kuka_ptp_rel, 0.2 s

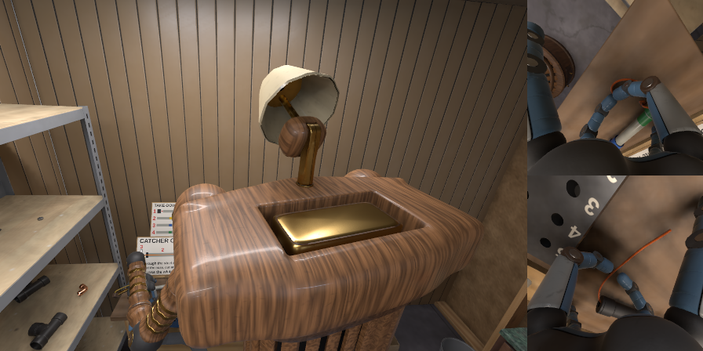R joints 69 37 -108 102 35 -89 -30, 530 -205 0, 0 0 -100, 29 96 0, 16, tips 0 -18 163, 146 0 157, 0 18 162, -146 0 157. L joints 75 26 -68 83 24 -94 -117, 583 513 1, 0 0 -100, 32 95 0, 0, tips 0 8 163, 136 0 165, 0 -8 163, -138 0 164. Torso joints 563. Base. Camera -453 298 1127, 86 -33 -39, -33 -94 5

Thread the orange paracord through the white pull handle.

R: GRIP(15.2)
R: SET_thumb({thumb_x 0.0, thumb_y 1.8, thumb_z 0.1})
R: SET_middle({middle_x 0.0, middle_y -2.8, middle_z 0.3})
L: PTP_REL {A1 -0.04, A2 0.00, A3 0.11, A4 0.14, A5 0.02, A6 -0.14, A7 0.24}
L: SET_thumb({thumb_x 0.0, thumb_y -0.9, thumb_z -0.9})
L: SET_index({index_x -3.8, index_y 0.0, index_z 2.7})
L: SET_ring({ring_x 3.5, ring_y 0.0, ring_z 2.1})
